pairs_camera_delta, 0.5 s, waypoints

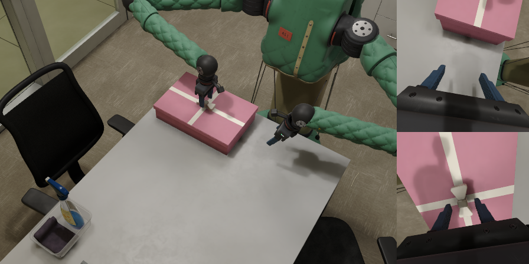R 33 -141 1931, -1 61 79, -56 65 -51, 54. L 314 14 1793, -36 36 86, 53 -68 51, 80. Base. Camera 2324, 1 -61 -79

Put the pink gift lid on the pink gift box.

R: position x=-28 y=-48 z=-44 rotation rx=-0.1 ry=+1.3 rz=+1.6 grip=+12 | L: position x=+0 y=+0 z=+0 rotation rx=+0.0 ry=+0.0 rz=+0.0 | base forward=+0 left=+0 turn_left=+0.0
